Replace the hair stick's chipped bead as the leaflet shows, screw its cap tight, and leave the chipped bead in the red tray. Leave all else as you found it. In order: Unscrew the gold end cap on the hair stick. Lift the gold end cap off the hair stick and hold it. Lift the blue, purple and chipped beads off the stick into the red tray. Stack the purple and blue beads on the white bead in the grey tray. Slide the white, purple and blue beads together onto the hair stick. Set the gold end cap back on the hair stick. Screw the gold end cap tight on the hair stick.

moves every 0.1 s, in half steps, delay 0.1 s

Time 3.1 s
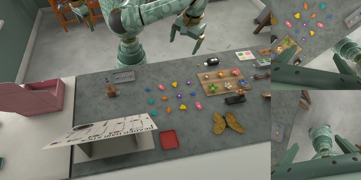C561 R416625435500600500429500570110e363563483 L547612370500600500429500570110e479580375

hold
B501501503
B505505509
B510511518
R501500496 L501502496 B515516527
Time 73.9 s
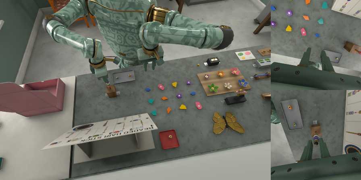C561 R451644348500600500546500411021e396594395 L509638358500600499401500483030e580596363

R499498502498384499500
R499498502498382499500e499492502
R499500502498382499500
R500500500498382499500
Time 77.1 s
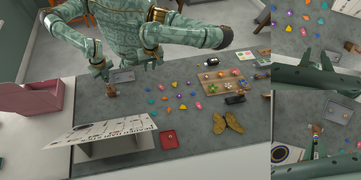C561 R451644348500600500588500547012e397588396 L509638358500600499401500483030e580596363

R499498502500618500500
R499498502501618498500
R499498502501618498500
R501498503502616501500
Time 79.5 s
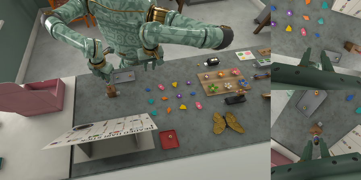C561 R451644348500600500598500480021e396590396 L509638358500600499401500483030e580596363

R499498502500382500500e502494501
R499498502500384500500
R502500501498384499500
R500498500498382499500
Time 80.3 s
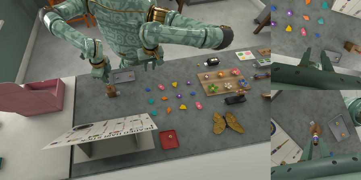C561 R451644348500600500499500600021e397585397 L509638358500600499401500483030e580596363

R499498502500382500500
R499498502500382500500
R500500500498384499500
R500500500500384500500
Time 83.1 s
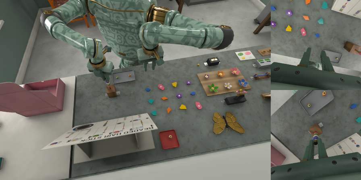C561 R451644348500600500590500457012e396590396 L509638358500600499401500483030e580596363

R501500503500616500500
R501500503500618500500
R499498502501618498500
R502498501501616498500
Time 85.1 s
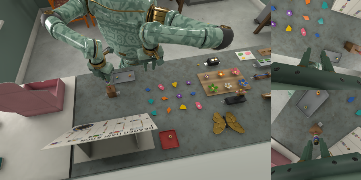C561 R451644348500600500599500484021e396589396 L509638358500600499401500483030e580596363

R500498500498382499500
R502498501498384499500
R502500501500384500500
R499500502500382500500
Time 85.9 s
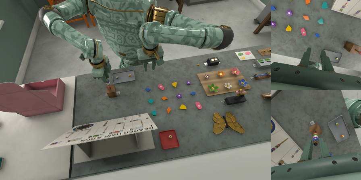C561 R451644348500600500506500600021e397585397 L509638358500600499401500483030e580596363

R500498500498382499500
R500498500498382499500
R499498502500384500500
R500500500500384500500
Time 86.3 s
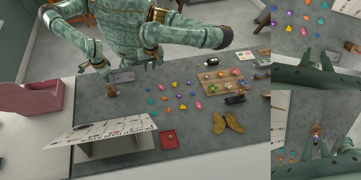C561 R451644348500600500419500559021e398583397 L509638358500600499401500483030e580596363

R502500501498382499500
R501498503498398499479
R499498502500482500500
R500498500502570501500e498508499
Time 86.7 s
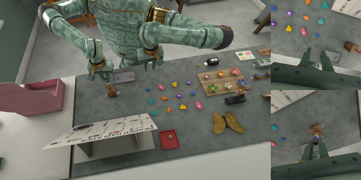C561 R451644348500600499400500505012e398582398 L509638358500600499401500483030e580596363

R500498500502610501500
R499498502500618500500
R499500502500618500500
R499500502502618501500
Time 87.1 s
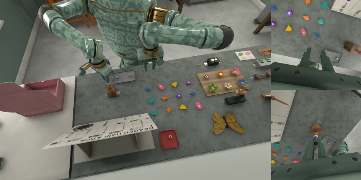C561 R451644348500600499439501579012e398584397 L509638358500600499401500483030e580596363

R499498502502618501500
R499498502500618500500e495514496
R499498502500616500500
R499500502502616501500
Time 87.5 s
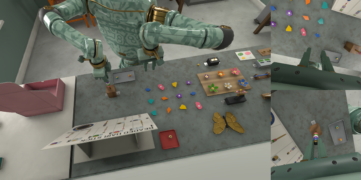C561 R451644348500600499523501597012e397586397 L509638358500600499401500483030e580596363

R502500501502618501500
R502498501500618500500
R499498502500616500500
R499498502501618498500
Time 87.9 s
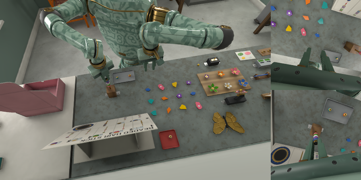C561 R451644348500600499590500544012e397588396 L509638358500600499401500483030e580596363

R499498502500618500500
R499498502502618501500
R501498503502618501500
R501498503500612500500e498522495
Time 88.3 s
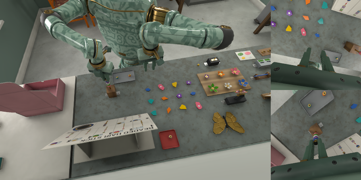C561 R451644348500600500595500468012e396590396 L509638358500600499401500483030e580596363

R501498503500586500500
R499498502500486500500
hold
hold
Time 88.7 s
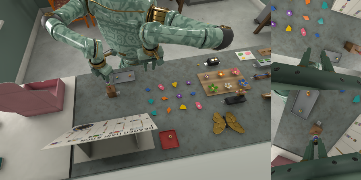C561 R451644348500600499583500444012e396592395 L509638358500600499401500483030e580596363

hold
hold
R500498500500500500518
hold
hold
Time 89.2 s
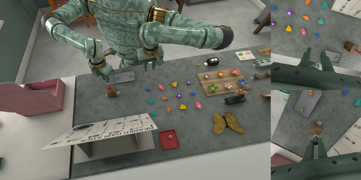C561 R451644348500600499584500445028e396592395 L509638358500600499401500483030e580596363

R501500503
R501498503
R499478502
R497456501500500500504
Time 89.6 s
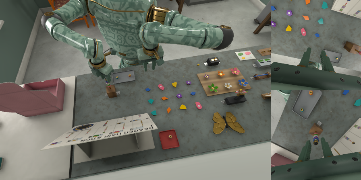C561 R451644348500600499584500445030e396592395 L509638358500600499401500483030e580596363

R487446512
R470448527500500500511
R450458541
R438470549500500500509
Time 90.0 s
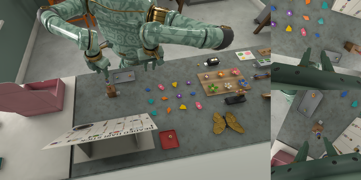C561 R447634351500600499584500445044e393585398 L509638358500600499401500483030e580596363

R434478554
R436480555502500501506
R443484549
R453488540
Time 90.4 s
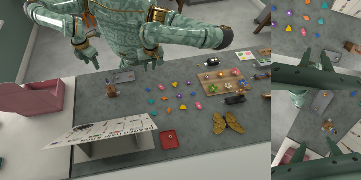C561 R434628362500600499584499445059e378582407 L509638358500600499401500483030e580596363

R474494524
hold
hold
R500498500
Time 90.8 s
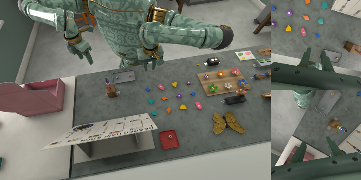C561 R427627367500600499584499445059e371581412 L509638358500600499401500483030e580596363

hold
R499500502
hold
hold
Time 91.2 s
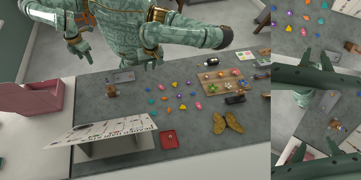C561 R427627367500600499584500445059e371581412 L509638358500600499401500483030e580596363

hold
hold
hold
hold
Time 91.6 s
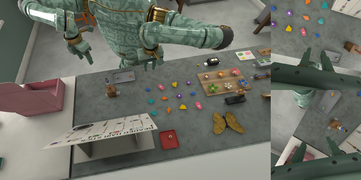C561 R427627367500600500584500445059e371581412 L509638358500600499401500483030e580596363

hold
hold
hold
hold
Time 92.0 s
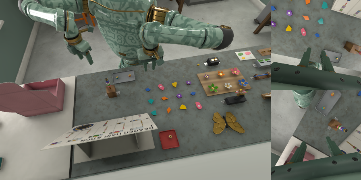C561 R427627367500600500584500445059e371581412 L509638358500600499401500483030e580596363

done
